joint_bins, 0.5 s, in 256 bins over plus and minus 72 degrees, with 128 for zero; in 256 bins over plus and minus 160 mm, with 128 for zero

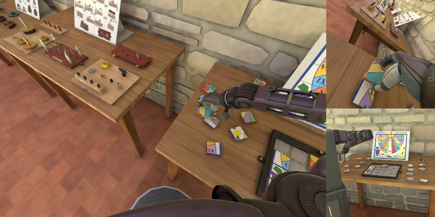R joints 67 78 -95 116 58 -32 22, 427 -263 908, 0 0 -100, 87 49 0, 52, tips 13 8 105, 20 73 105, 5 73 105, -9 35 48, -18 34 43. Torso joints 721. Base. Camera 121 -17 1431, 55 -11 -83, -19 -98 0

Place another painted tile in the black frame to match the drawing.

115 146 130 145 86 119 188 116 128 128 128 128 128 128 128 128 128 128 128 128 128 128 128 128 128 128 128
